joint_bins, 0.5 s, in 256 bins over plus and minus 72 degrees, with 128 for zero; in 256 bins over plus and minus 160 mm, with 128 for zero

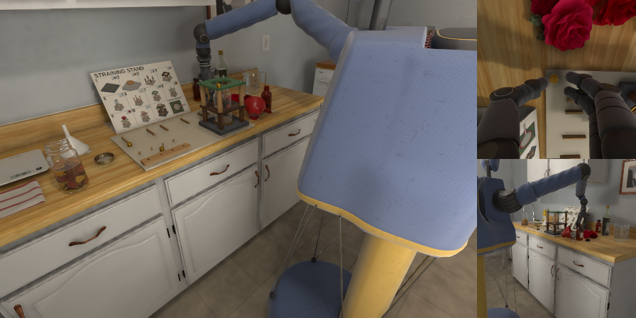R joints 120 30 -133 83 -68 30 -26, 882 -308 974, -4 0 -100, -96 27 4, 30, tips 0 -27 176, 15 26 178, -15 26 178. Torso joints 622. Base. Camera -37 776 1426, 48 -71 -52, -84 -54 -2

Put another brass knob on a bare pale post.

127 127 128 126 128 129 127 51 128 128 128 128 128 128 128 128 128 128 128 128 128
